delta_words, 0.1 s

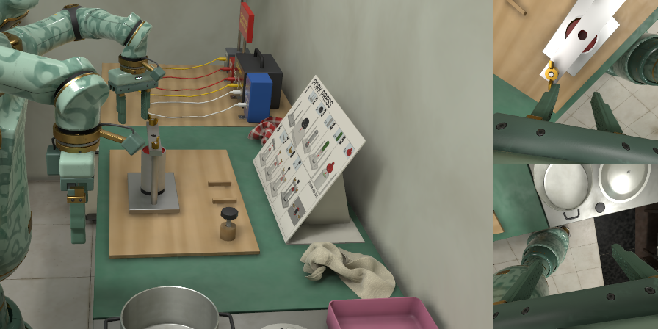R -213 576 938, 0 100 0, 17 0 -99, 110. L -222 680 1582, 1 100 0, -80 1 -60, 52. Base. Camera 875, 4 45 89, 100 -8 0

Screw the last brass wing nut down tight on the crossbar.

R right 1 L right 26 away 7 ccw 4 tipleft 1 open 1 B500500500
